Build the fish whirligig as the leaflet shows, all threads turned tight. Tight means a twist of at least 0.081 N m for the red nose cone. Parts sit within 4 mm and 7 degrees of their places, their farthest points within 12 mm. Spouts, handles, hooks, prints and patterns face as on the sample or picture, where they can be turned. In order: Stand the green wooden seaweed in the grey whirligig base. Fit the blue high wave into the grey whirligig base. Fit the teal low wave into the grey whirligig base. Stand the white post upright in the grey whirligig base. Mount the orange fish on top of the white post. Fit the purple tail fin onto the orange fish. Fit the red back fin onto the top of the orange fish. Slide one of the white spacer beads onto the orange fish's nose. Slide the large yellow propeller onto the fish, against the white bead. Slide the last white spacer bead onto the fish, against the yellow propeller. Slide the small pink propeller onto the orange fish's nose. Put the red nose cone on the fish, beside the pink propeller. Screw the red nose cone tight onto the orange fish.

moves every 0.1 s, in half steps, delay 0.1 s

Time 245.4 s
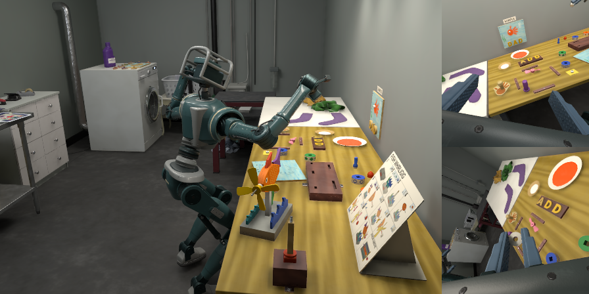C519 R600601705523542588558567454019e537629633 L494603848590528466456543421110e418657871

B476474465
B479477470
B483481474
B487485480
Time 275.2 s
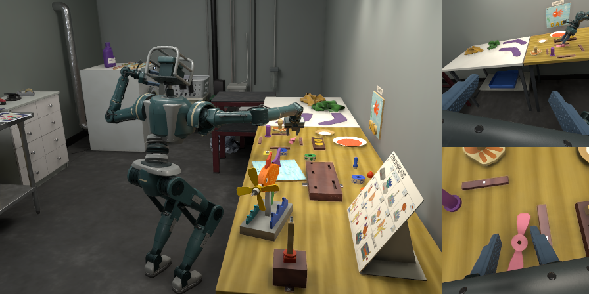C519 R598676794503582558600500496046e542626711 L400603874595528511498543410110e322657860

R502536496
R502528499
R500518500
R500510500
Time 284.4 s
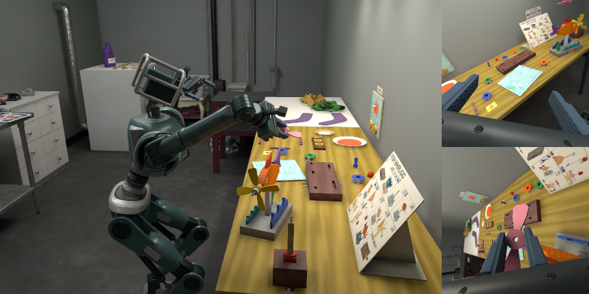C519 R544599549566551555505570429027e447608538 L478603745570528435430543443110e415657797

B485476468
B487477471
B488480475
B489483478
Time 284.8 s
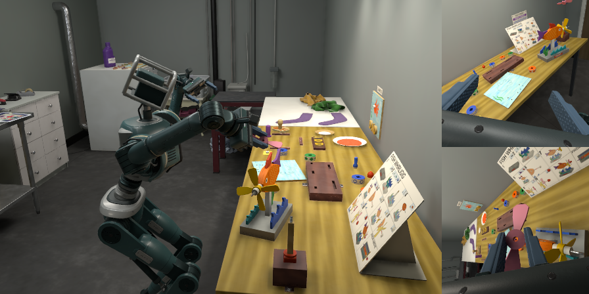C519 R527599529570551549499570429027e427608525 L479603730564528429425543450110e422657786

B491485481
B493488484
B495491488
B496494492
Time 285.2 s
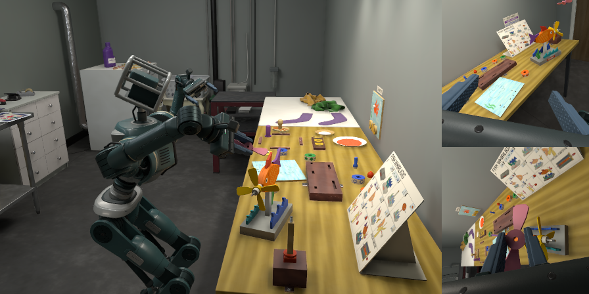C519 R514599514573551545494570429027e415608517 L479603718559528425422543455110e425657778

B498496496
hold
hold
hold
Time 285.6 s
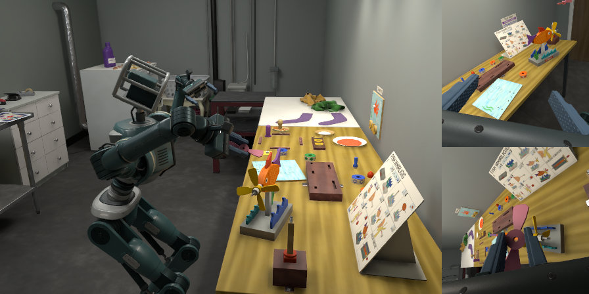C519 R512599512574551544494570429027e411608515 L478603716559528424422543456110e426657776

hold
hold
hold
hold
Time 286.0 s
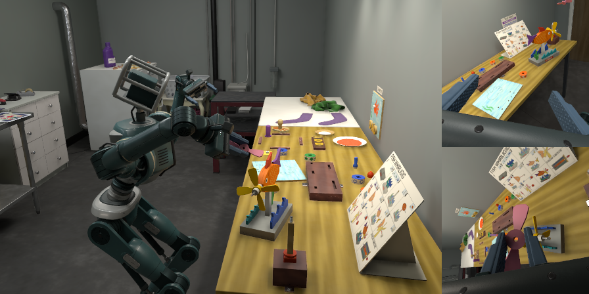C519 R512599512574551544494570429027e411608516 L478603716559528424422543456110e426657776

hold
hold
hold
hold
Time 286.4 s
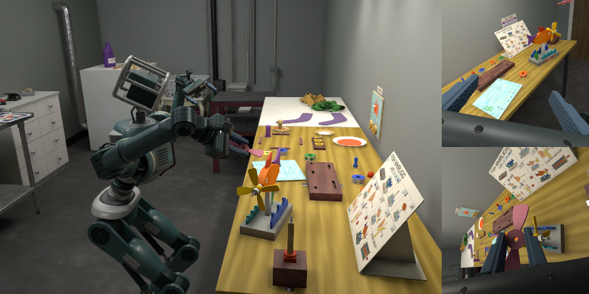C519 R512599512574551544494570429027e411608516 L478603716559528424422543456110e426657776

hold
hold
hold
hold
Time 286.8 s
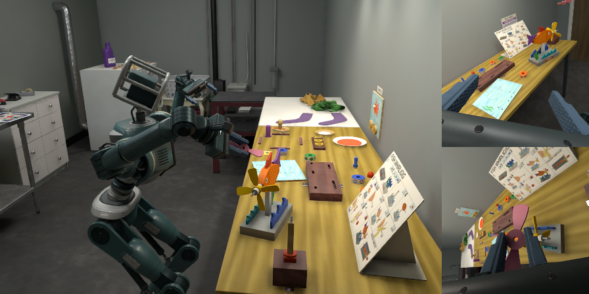C519 R512599512574551544494570429027e411608516 L478603716559528424422543456110e426657776

hold
hold
hold
R498504501503502500500
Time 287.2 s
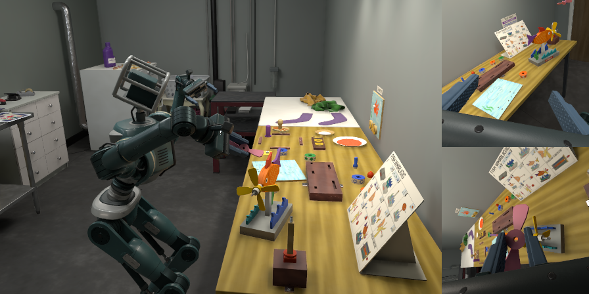C519 R512599512574551544494570429027e411608516 L478603716559528424422543456110e426657776

R498510501508502501500
R497518503515504503500
R495524504521506503500
R494530505527508504500
